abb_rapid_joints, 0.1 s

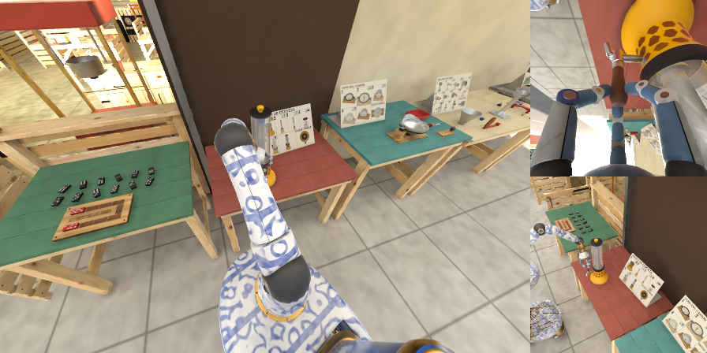R joints 7 50 -21 82 -14 48 36, 542 -301 206, -11 -43 -89, 69 -68 24, 25, tips 0 -20 145, 19 8 145, -18 8 145. Torso joints 570. Base. Camera 3 104 873, 54 -40 -74, -60 -80 0
MoveAbsJ [7.3,49.6,-21.0,82.2,-14.3,48.1,36.0], vmax, fine, tool0;
g_MoveTo 24.6;
Set_thumb [0.0,-20.3,145.0];
Set_index [19.5,7.5,145.4];
Set_middle [-17.8,8.4,145.5];
Set_torso [570.4];
Set_base [0.0,0.0,0.0];

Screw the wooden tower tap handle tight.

MoveAbsJ [7.3,49.8,-20.9,81.9,-14.3,48.3,35.7], vmax, fine, tool0;
g_MoveTo 29.5;
Set_thumb [0.0,-21.8,145.0];
Set_index [20.8,9.6,145.4];
Set_middle [-20.2,10.6,145.4];
Set_base [-0.1,0.0,0.0];
